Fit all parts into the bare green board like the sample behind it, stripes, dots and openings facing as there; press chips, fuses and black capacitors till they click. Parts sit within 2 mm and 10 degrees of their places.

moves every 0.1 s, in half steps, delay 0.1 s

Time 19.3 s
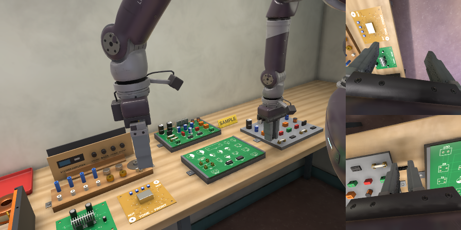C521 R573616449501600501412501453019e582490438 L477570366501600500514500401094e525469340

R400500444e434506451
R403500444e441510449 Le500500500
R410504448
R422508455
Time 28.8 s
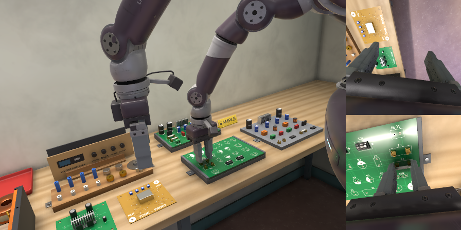C521 R513618432500600500412500453031e553505419 L477570366501600500514500401094e525469339

R501502499
hold
R501502499
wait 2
R501498499
hold
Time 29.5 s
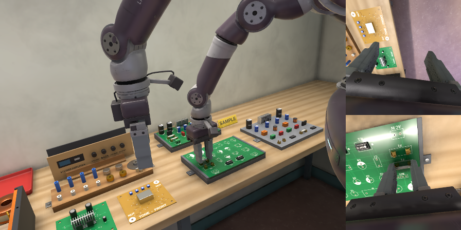C521 R513618432500600500412500453031e553505419 L477570366501600500514500401094e525469339

hold
hold
R501498499500500500510
R501498499500500500506
hold
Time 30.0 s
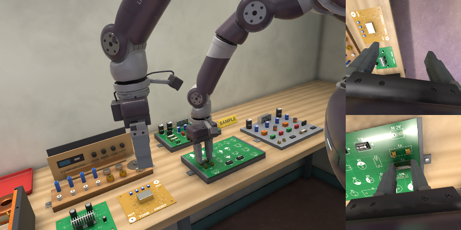C521 R513618432500600500412500453038e553505419 L477570366501600500514500401094e525469339

hold
R501496501
R501486501
R503482500
R503492500
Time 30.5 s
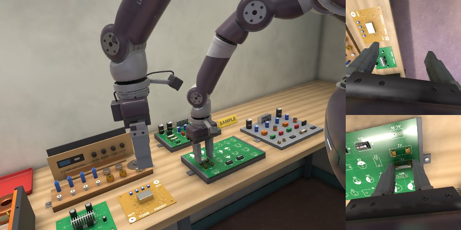C521 R513617432500600500412500453037e553504419 L477570366501600500514500401094e525469339

hold
R501502499
R501500499500500500479
hold
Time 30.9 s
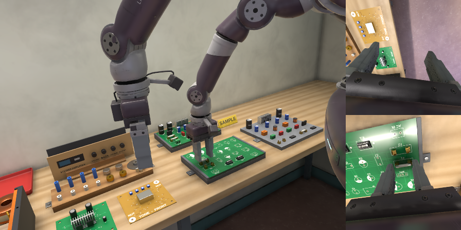C521 R513617432500600500412500453037e553504419 L477570366501600500514500401094e525469339

hold
hold
hold
R501502499
R501508499
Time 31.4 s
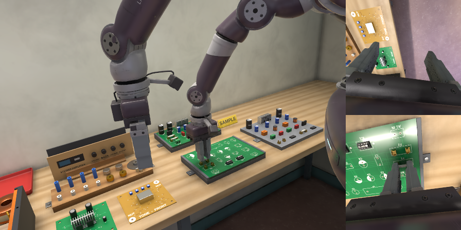C521 R513617432500600500412500453016e553504419 L477570366501600500514500401094e525469339

R503512500
R501512501
R501516501
R501518501
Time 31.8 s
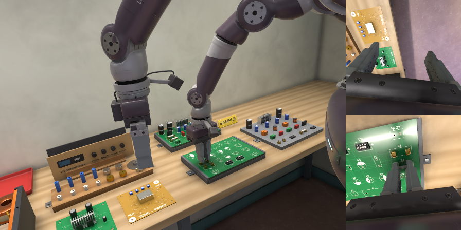C521 R513619432500600500412500453016e553506419 L477570366501600500514500401094e525469339

R503518500
hold
hold
R503506500
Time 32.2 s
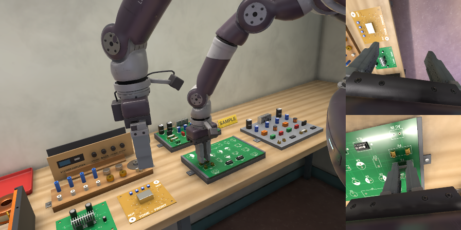C521 R513619432500600500412500453016e552506419 L477570366501600500514500401094e525469340

R506498500
R514488505
R529480510
R555480520
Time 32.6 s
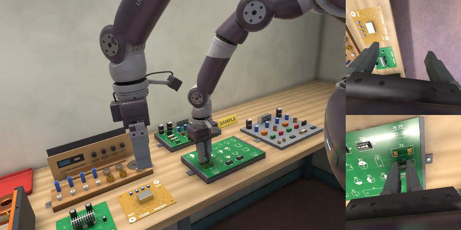C521 R515617433500600500412500453016e554503420 L477570366501600500514500401094e525469339

R581486530500500500519
R597494537
R601496541
R604498541
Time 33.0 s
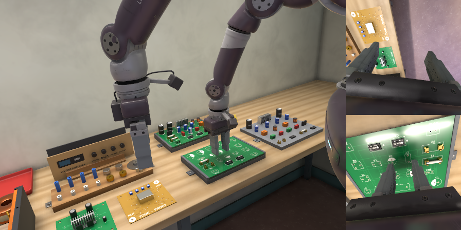C521 R534615440499600500412499453035e563497426 L477570366501600500514500401094e525469339

R604498541
R604500541
R604498541
R604498541
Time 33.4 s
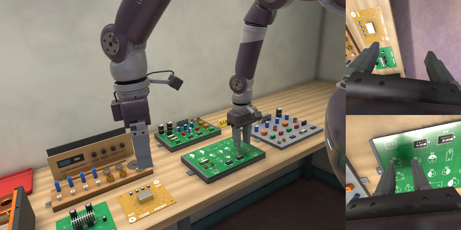C521 R555615449499600500412499453035e574493433 L477570366501600500514500401094e525469339

R604498541
R602500542
R604500541
R602498542
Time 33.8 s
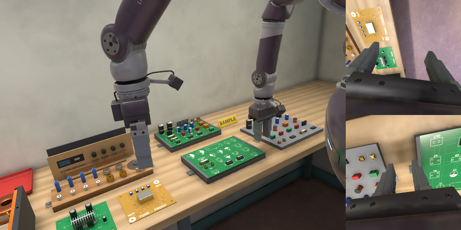C521 R576616457499600500412499453035e587491442 L477570366501600500514500401094e525469339

R604498541
R604498541
R604498541
R604500541
